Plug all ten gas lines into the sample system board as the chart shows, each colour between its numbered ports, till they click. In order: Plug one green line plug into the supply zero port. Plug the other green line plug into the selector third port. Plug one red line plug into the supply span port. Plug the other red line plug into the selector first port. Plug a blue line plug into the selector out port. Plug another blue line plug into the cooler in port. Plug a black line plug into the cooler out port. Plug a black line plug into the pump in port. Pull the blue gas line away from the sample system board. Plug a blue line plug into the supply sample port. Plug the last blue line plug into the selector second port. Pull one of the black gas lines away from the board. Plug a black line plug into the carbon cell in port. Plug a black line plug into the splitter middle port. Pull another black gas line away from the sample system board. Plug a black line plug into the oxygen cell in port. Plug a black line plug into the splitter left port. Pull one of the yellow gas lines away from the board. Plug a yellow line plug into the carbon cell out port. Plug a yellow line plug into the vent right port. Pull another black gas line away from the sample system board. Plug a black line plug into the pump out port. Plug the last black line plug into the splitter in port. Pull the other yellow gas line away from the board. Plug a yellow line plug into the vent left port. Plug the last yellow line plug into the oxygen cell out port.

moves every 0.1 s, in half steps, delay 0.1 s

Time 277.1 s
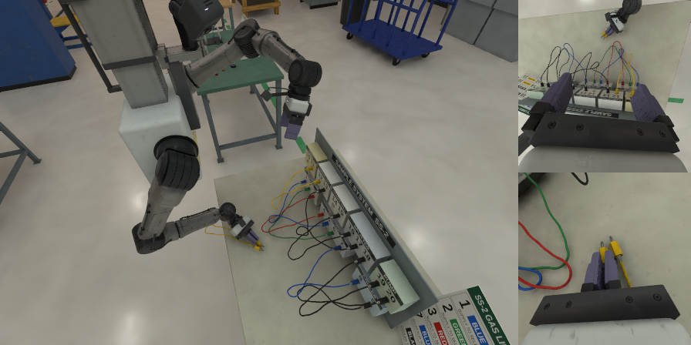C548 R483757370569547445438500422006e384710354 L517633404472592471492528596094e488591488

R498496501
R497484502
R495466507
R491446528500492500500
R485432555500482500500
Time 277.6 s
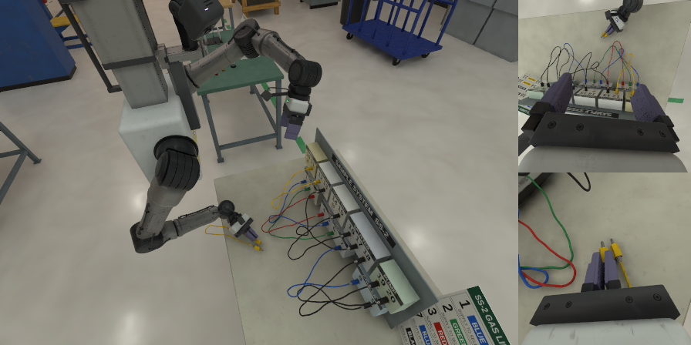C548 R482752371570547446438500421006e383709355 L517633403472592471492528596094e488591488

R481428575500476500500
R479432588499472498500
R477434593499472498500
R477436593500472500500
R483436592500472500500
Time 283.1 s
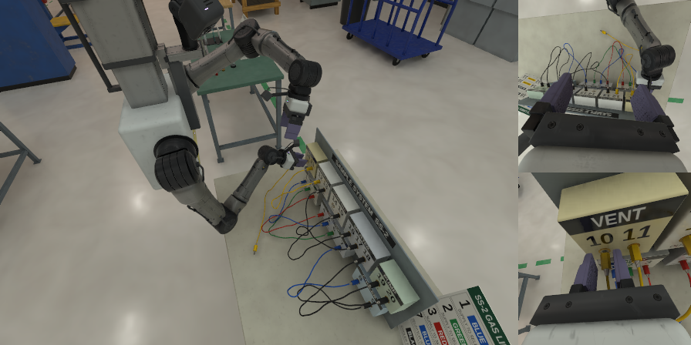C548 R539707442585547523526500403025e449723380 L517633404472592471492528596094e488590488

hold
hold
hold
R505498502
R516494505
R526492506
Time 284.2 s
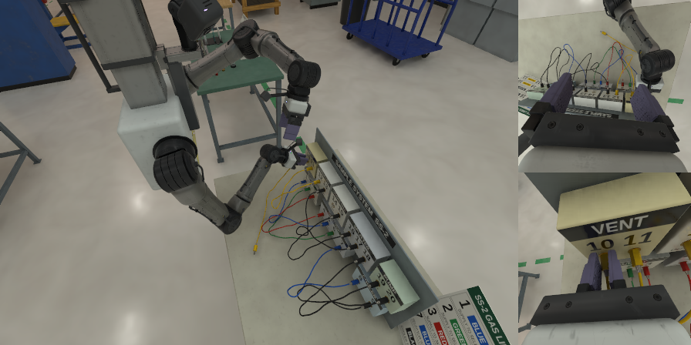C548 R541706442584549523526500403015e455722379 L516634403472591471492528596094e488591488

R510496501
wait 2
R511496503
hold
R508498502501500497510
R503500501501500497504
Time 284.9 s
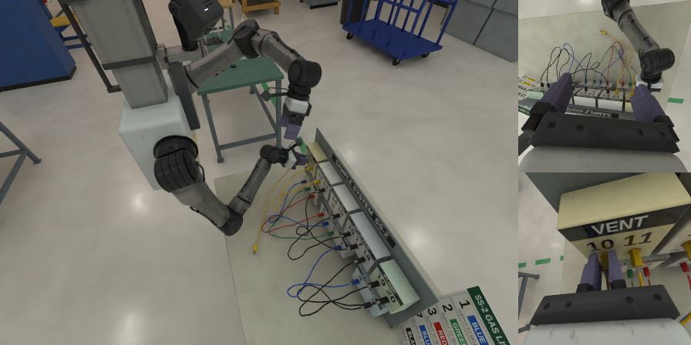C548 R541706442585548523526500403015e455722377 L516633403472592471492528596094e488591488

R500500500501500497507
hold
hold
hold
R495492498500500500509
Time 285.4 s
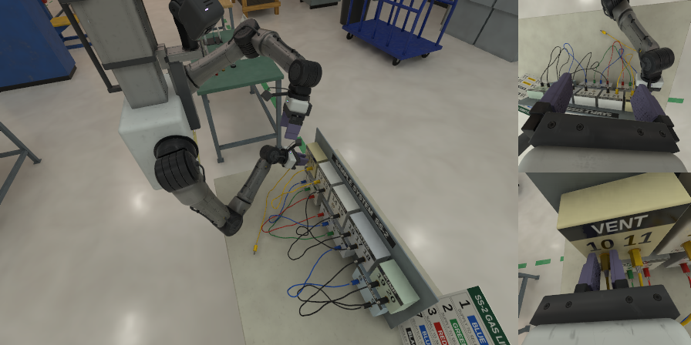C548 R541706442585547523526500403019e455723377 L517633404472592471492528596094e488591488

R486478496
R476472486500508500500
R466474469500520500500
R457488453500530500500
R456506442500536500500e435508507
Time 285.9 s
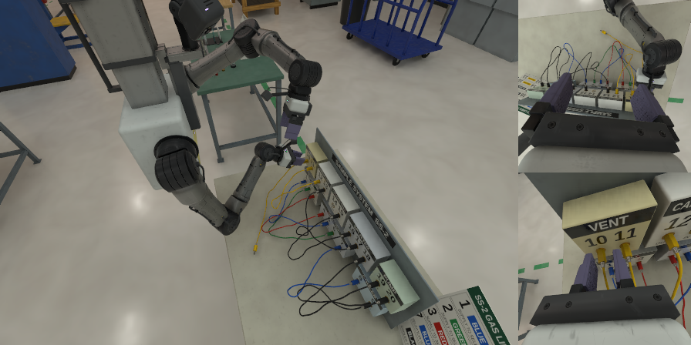C548 R535701438587547515517500401028e452723378 L517633404472592471492528596094e488591488

R457518437500540500500e429506504
R457522437500540500500e433504499
R459524436499540498500e438502496
R459526436499540498500
R457528437500540500500
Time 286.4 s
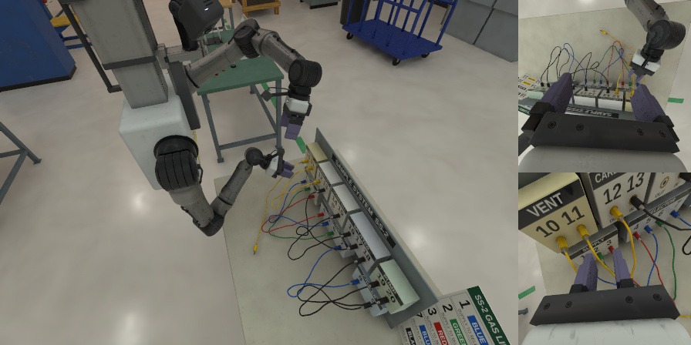C548 R524706422587547485482500402028e435725379 L517633404472592471492528596094e488591488

R455528438498540501500
R456528440498540501500
R456530440500540500500
R456530440500540500500
R455528441500538500500
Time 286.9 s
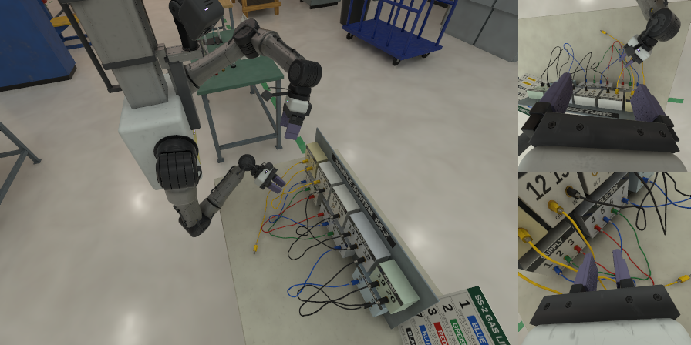C548 R512713406576547455449500414028e421724378 L517633404472592471492528596094e488591488

R455528441500538500500
R454528439498540501500
R455530441498540501500
R457532444500538500500e479496487
R456536447500538500500e483496487
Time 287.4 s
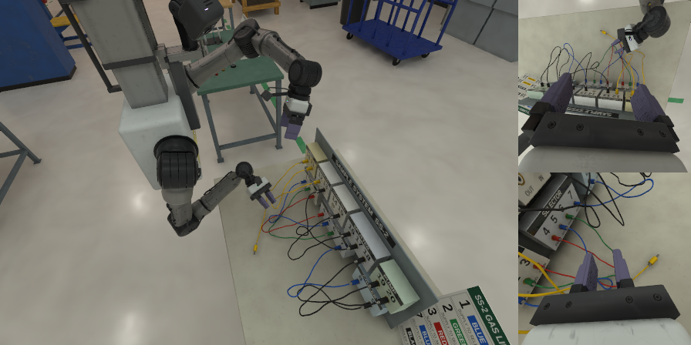C548 R499721390555547431422500437028e410721377 L517633404472592471492528596094e488591488

R459542448500540500500e481494495
R460548454500540500500e489496497
R464554461500538500500e496500498
R468558463501538502500e502502496
R469560465501538502500e505502502
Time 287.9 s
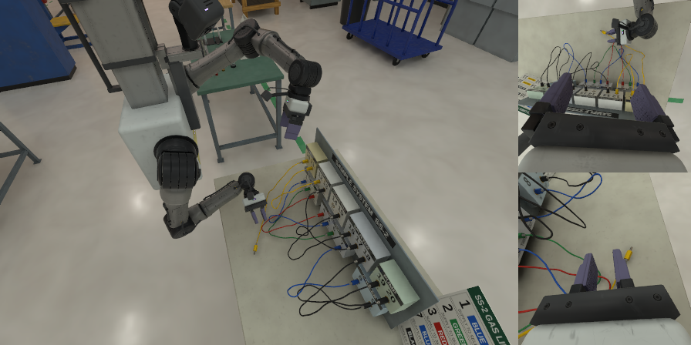C548 R489734378528547416405501468028e406721375 L517633403472592471492528596094e488591488

R472562467500538500500e504500507
R473564469500536500500e509502504
R479558475501528502500e511502499
R489548481
R496532489500504500500
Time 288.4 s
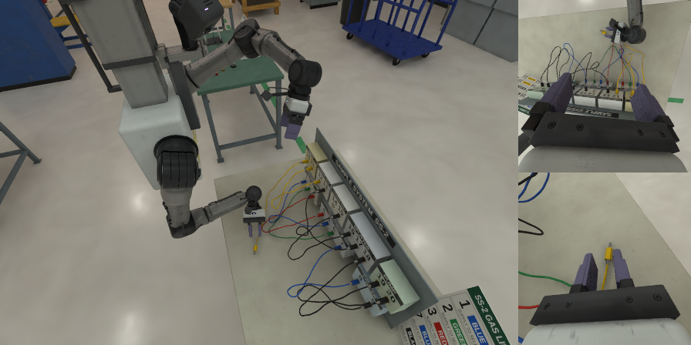C548 R482749370502547412400500498028e408721375 L517633403473592471492528596094e488590488

hold
hold
hold
hold
R501508490e494498506
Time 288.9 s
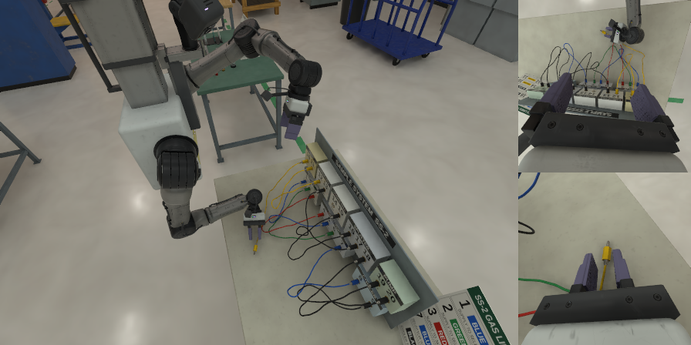C548 R482752369502547412400500498028e408721374 L517633404472592471492528596094e488590488

R502516478e491498500
R502520471e493500492
R502518471e493498495
R501514481e494498501
R502508495e497498502
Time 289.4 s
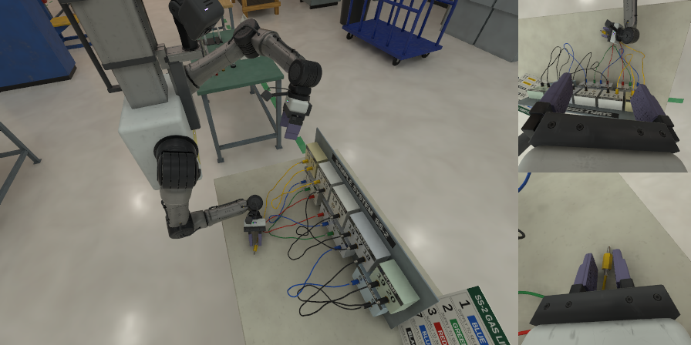C548 R482756363502547412400500498028e407721374 L517633403472592471492528596094e488591488

R502504499
hold
hold
R500500500500500500472
hold
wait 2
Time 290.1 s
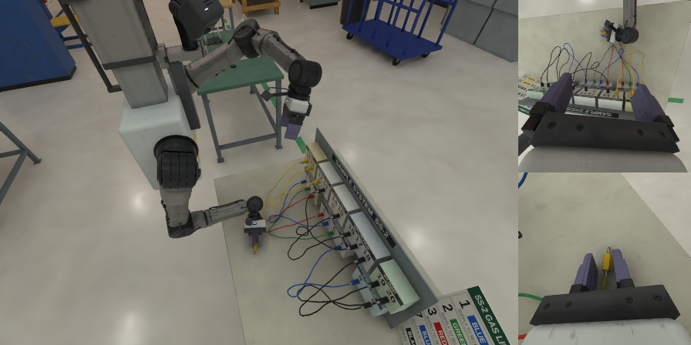C548 R482757363502547412400500498027e407721374 L517633404472592471492528596094e488590488

hold
hold
R500498500
R502484503500498500500
R506470506500494500500
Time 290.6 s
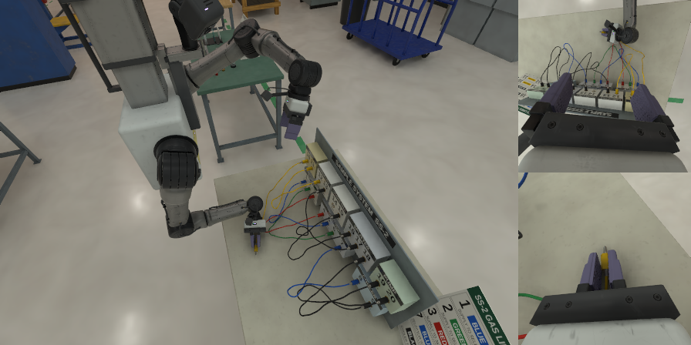C548 R482757363502547412400500498015e407721374 L517633404472592471492528596094e488590488

R518460508500482500500
R532456507500470500500
R538456506500464500500
R542458506500462500500
R543458508500462500500
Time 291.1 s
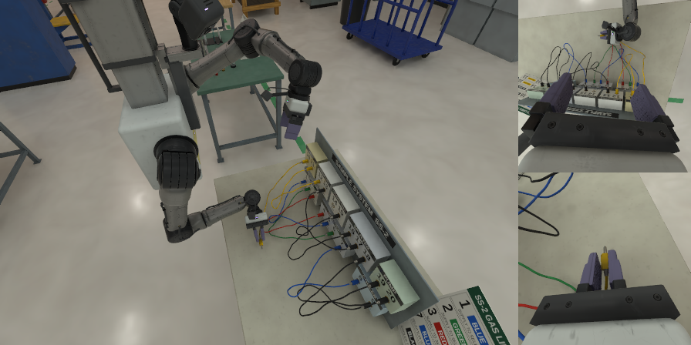C548 R489746365521547414403500476015e406721370 L517633404472592471492528596094e488590488

R546458508500462500500
R546458508500462500500
R546458508500462500500
R544460509500462500500
R544460509499462498500
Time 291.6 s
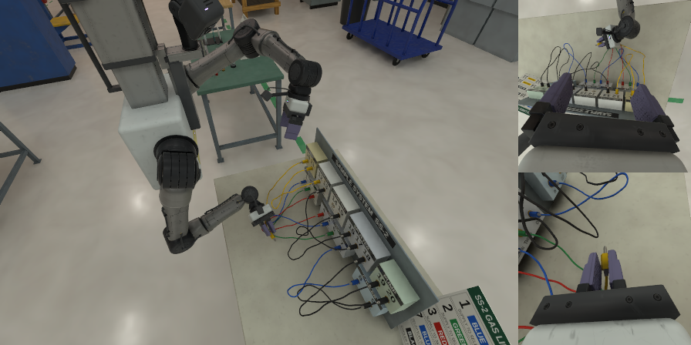C548 R501735367549548427417500444015e409722359 L517633404472592471492528596094e488590488

R544458509501462497500
R544458509502462499500
R544460509500462500500
R543460510500462500500
R543458510500462500500
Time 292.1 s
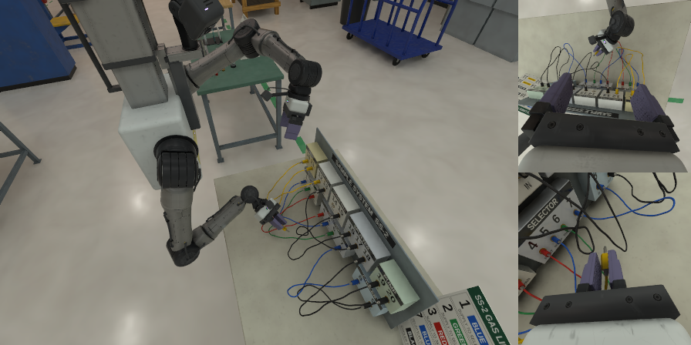C548 R513724369572547448441500419015e415722347 L517633404473592471492528596094e488590488

R543458510500462500500
R543460510500462500500
R544462512500462500500
R546466513500462500500
R549468514502462499500
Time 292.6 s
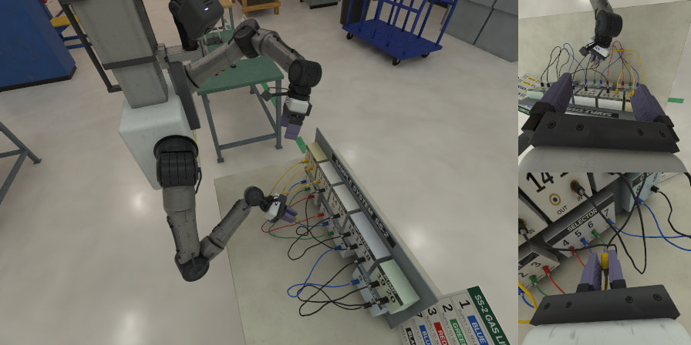C548 R524713372585547476473500404015e427720333 L517633404473592471492528596094e488590488

R551474513500462500500
R552478514500462500500
R554480513500462500500
R554482513500462500500
R554486513500464500500
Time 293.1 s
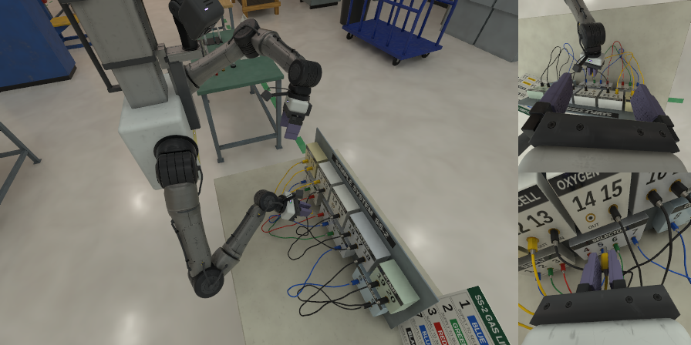C548 R538707376588547506507500400015e444712317 L517633404473592471492528596094e488590488

R552492514502466499500
R546500513502478499500e543476482
R537506509e529496507
R520506507e515504510
R506502503e506502506
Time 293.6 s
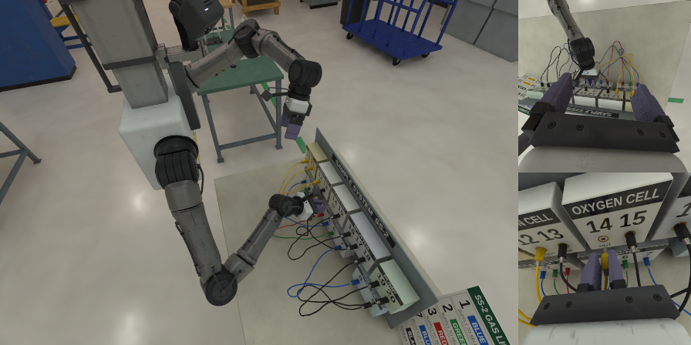C548 R550706379585547524527500404015e457705309 L517633404472592471492528596094e488591488

hold
hold
hold
hold
hold
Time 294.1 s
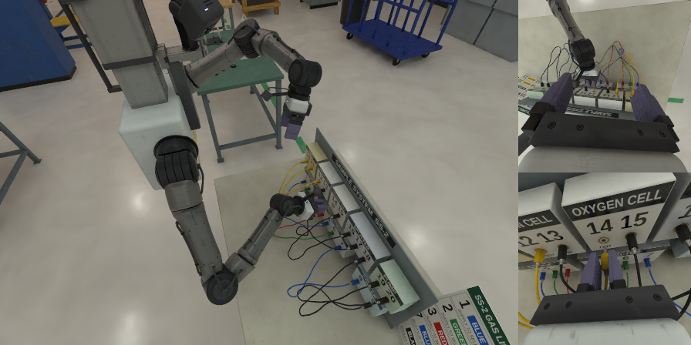C548 R550706379585546523526500404015e457705310 L517633404472592471492528596094e488591488

hold
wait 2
R515500505500498500500
R528500509499494503500
R531500510
R525498504
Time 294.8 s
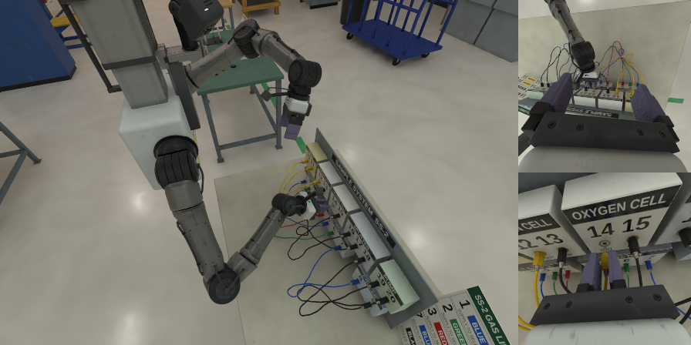C548 R553706380585547525528500404015e460704310 L516633404472592471492528596094e488591488

R521498504
R525496507
R525494507
R529492507
R526492506
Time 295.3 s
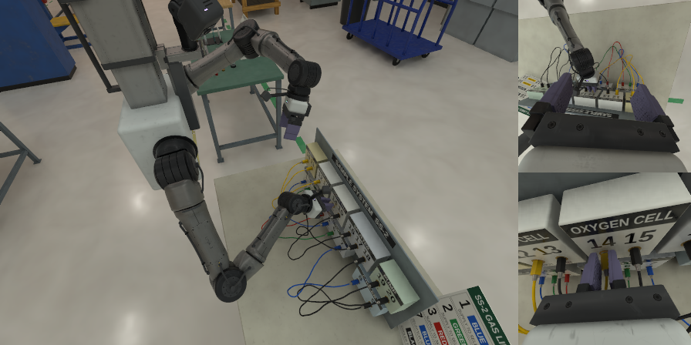C548 R557706381583549525529500404015e465703311 L516633403472591471492528596094e488591488

R524492505
R516494505e494508510
R510496501e488510507
R508496502e490506503
R508496502502500495500e498502501
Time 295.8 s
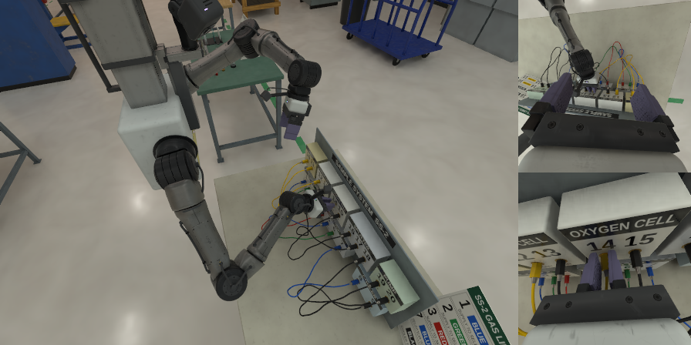C548 R558706381583549525529500404015e465704312 L516633403472592471492528596094e488590488

hold
hold
R505498502501500497510
R500500500501500497507
hold
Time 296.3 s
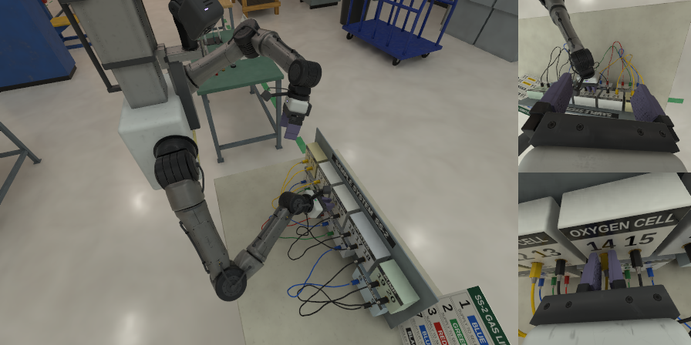C548 R558706381584548525529500404015e464704312 L516633404472592471492528596094e488590488

hold
hold
R497498499
R492490498
R485478495
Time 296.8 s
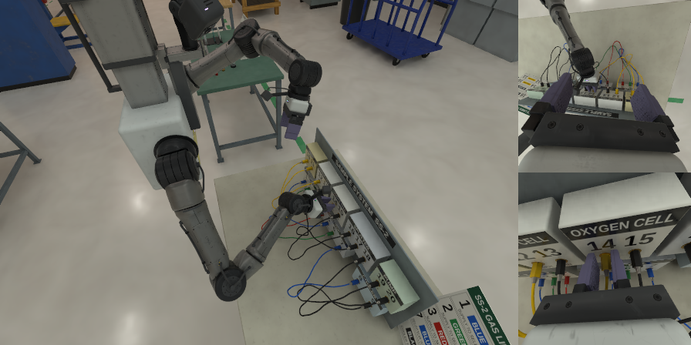C548 R558706381584547525529500404022e464704312 L517633404472592471492528596094e488590488

R470470492
R453472485500500500538e474490474
R434486480e452494468
R423502477e435492463
R418510477e426490464
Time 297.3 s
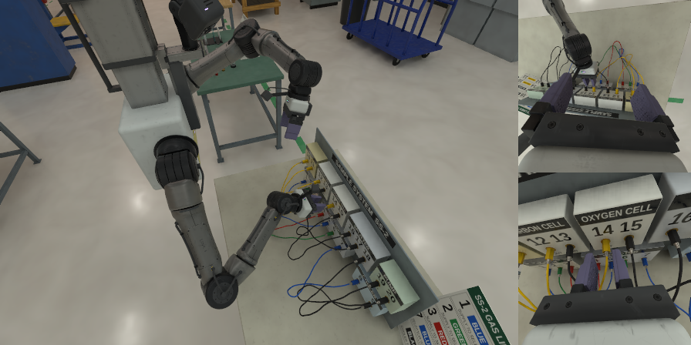C548 R545701377584547525529500404030e458702306 L517633404472592471492528596094e488591488

R424510479e427488468
R442508482e442488475
R464506489e462492485
R484502495
hold
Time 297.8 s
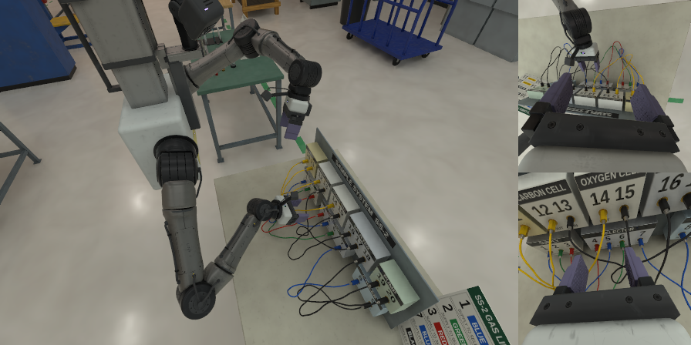C548 R530703373584547525529500404060e442699299 L517633403472592471492528596094e488590488

R500500500
hold
hold
hold
hold
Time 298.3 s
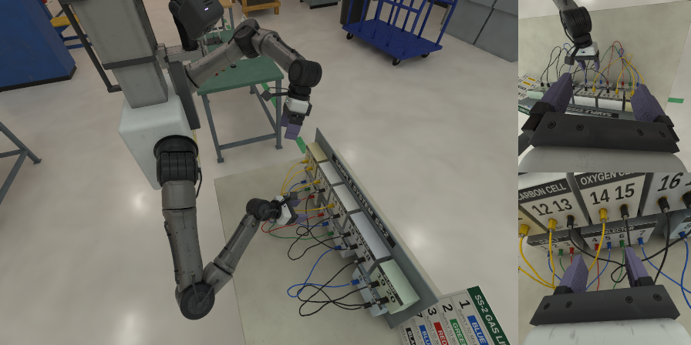C548 R530703373584547525529500404060e441699299 L517633404472592471492528596094e488590488

hold
hold
hold
hold
hold
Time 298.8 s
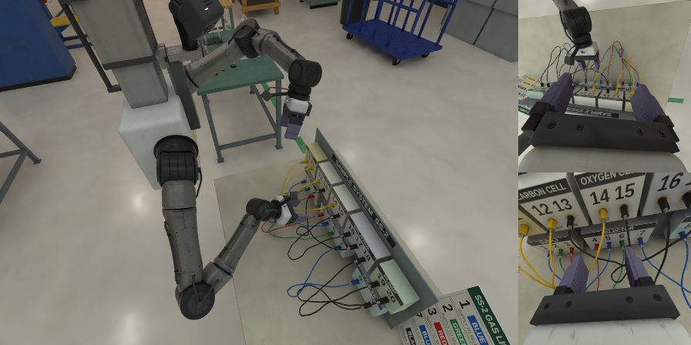C548 R530703373584547525529500404060e441699299 L517633404472592471492528596094e488590488

done
